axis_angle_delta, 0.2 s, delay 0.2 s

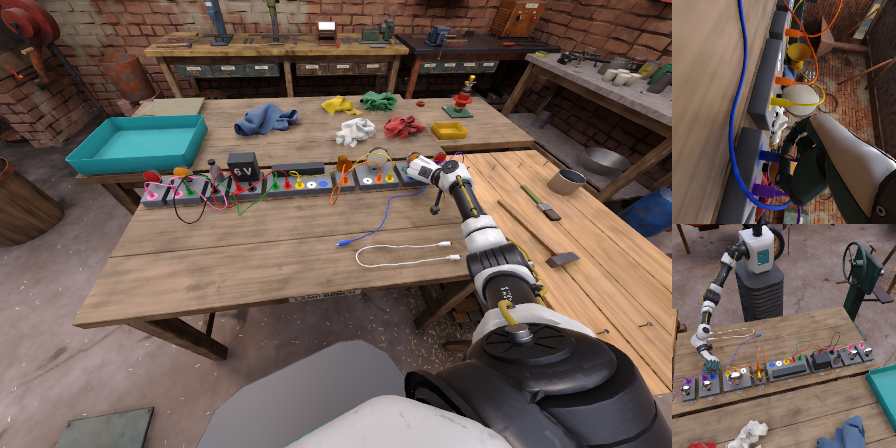R 625 -600 864, 73 -49 -48, 63 75 19, 0, tips 16 38 105, 20 56 107, 6 45 63, -10 43 56, -22 41 51. Base. Camera 96 -32 1391, 58 -27 -77, -39 -92 3

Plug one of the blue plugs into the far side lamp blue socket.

position: -0.3 0.1 0.2; rotation: -0.26 0.96 -0.08 0.8; gripper: 0.9; thumb: -0.1 -1.2 0.1; index: -0.3 1.3 0.0; middle: 0.0 0.0 0.2; ring: 0.0 0.0 0.1; little: 0.0 0.0 0.1
base: 0.0 0.0 0.0
